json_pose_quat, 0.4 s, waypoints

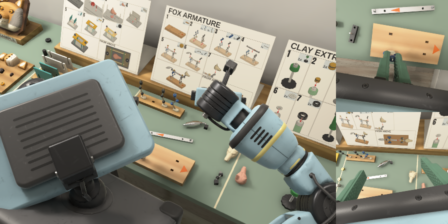R 565 -96 319, 67 21 -71, 30 -95 0, 110. L 441 114 126, 33 -3 -94, -6 -100 1, 11. Base. Camera -40 -293 991, 56 34 -76, 49 -87 -3
{"right": {"position": [0.565, -0.096, 0.319], "rotation": [0.058, -0.913, -0.143, -0.379], "gripper": 0.110}, "left": {"position": [0.441, 0.114, 0.126], "rotation": [0.011, 0.985, -0.028, 0.168], "gripper": 0.011}, "base": [0.000, 0.000, 0.000]}

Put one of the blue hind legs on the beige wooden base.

{"right": {"rotation": [0.059, -0.912, -0.143, -0.379]}, "left": {"position": [0.441, 0.114, 0.119], "rotation": [0.011, 0.985, -0.028, 0.169], "gripper": 0.000}}
